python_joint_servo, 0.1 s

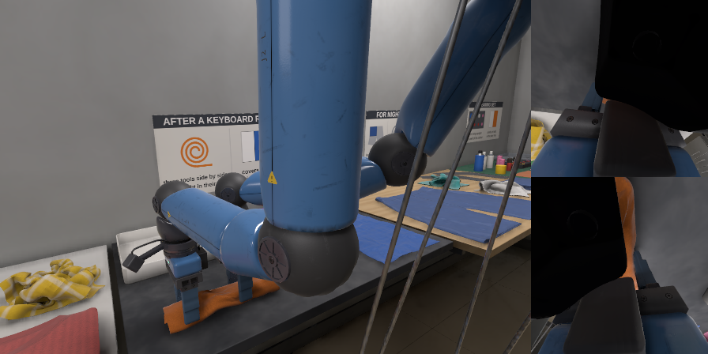R joints -50 22 64 0 -86 -40, 393 152 26, 0 0 -100, 100 0 0, 48. L joints 10 -6 100 0 -93 -100, 392 269 26, 0 -1 -100, -100 1 0, 50. Torso joints 768. Base. Camera -127 381 388, 84 -50 -20, -51 -86 -4
right.servo_j([-0.867, 0.382, 1.115, -0.003, -1.500, -0.699])
right.gripper.move(0.048)
left.servo_j([0.175, -0.109, 1.738, 0.008, -1.629, -1.752])
left.gripper.move(0.050)
torso.move(0.768)
base.move(0.000, 0.000, 0.000)

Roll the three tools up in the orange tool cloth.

right.servo_j([-0.892, 0.454, 1.004, -0.003, -1.457, -0.671])
right.gripper.move(0.045)
left.servo_j([0.244, -0.088, 1.716, 0.004, -1.629, -1.822])
